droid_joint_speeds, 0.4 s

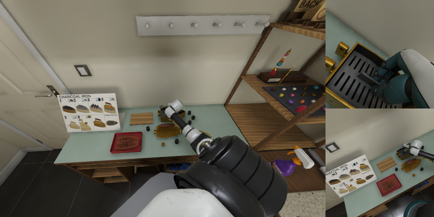R joints 12 30 72 10 -50 35, 489 -520 57, 6 1 -100, 81 -58 4, 0, tips 15 39 124, 24 54 125, 7 53 126, -10 43 56, -22 42 51. Torso joints 458. Base. Camera 52 -59 761, 53 -46 -72, -66 -75 0

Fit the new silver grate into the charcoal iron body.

[0.07, -0.08, -0.17, -0.15, 0.05, -0.04, 1.00, -0.003, 0.000, -0.002, 0.000, 0.000, 0.000, -0.001, -0.002, -0.002, 0.000, 0.000, 0.000, 0.000, 0.000, 0.000, 0.000, 0.000, 0.000, 0.000]
